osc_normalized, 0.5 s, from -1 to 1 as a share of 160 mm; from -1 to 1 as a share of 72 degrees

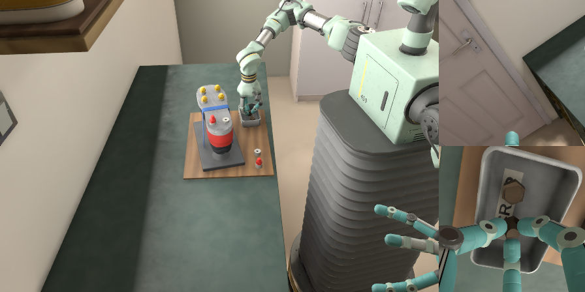R 361 -428 44, 0 0 -100, 92 -38 0, 14, tips 0 -14 146, 13 8 147, -14 8 147. L 359 477 370, 89 -45 -7, -45 -89 -2, 142, tips 0 82 147, 71 -41 147, -71 -41 147. Base. Camera 679 778 927, -11 -75 -65, -98 20 -6

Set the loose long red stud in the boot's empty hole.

[-0.001, 0.000, 0.049, 0.000, 0.000, 0.000, 0.74, 0.000, -0.008, 0.003, 0.009, 0.005, 0.000, 0.000, 0.000, 0.000, 0.000, 0.000, 0.000, 0.000, 0.000, 0.000, -1.00, 0.000, 0.000, 0.000, 0.000, 0.000, 0.000, 0.000, 0.000, 0.000, 0.000, 0.000, 0.000]
